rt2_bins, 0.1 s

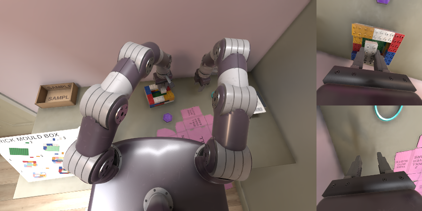R 535 -256 69, 0 0 -100, -96 -29 0, 46. L 504 -26 109, 0 0 -100, -30 95 0, 30. Base. Head 0 63. Camera 7 -2 844, 45 0 -89, 0 -100 0

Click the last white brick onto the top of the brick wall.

0 128 128 128 128 128 128 130 131 120 126 128 128 128 255 128 128 128 128 128
